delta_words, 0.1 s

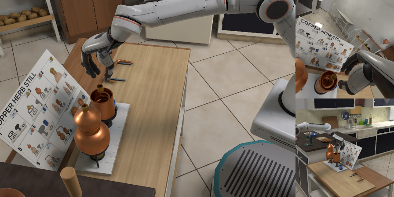R -194 759 859, 0 100 1, -84 0 54, 32, tips 21 40 177, 34 92 178, 9 93 178, -14 58 86, -31 56 78. Camera 1788, -2 72 69, 100 3 0

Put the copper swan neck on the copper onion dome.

R right 2 down 20 away 47 tipaway 0 open 1t501500500i500500500m500500500r500500503l501499506
